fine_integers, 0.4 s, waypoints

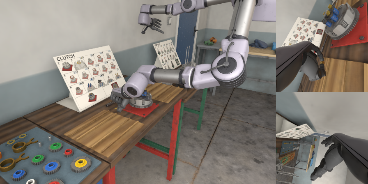R 642 -365 338, -59 -67 -45, 68 -71 16, 96, tips 15 -12 123, 26 105 124, 5 106 125, -16 106 122, -40 102 103. L 450 434 55, 36 17 -92, -71 69 -15, 1, tips 14 -34 108, 22 -56 110, 5 -45 63, -12 -42 56, -28 -40 51. Base. Camera -51 1052 492, 49 -77 -40, -84 -54 2
64233,-36477,33817,21785,7516,-12379,9600,1503,-1207,12306,2592,10544,12443,500,10635,12532,-1610,10619,12174,-3972,10202,10318,45023,43438,5512,-10973,25007,153,109,1444,-3408,10812,2163,-5559,10978,500,-4474,6311,-1173,-4236,5557,-2768,-3983,5079,0,0,0

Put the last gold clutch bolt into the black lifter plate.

64261,-36473,33833,21767,7697,-12451,9600,1499,-1201,12307,2592,10539,12445,500,10631,12533,-1610,10615,12175,-3972,10200,10320,46249,39406,10927,-14649,27577,-2738,0,1595,-4104,10506,2065,-4876,10569,500,-4476,6301,-1149,-4158,5634,-2745,-3991,5071,15,85,-5
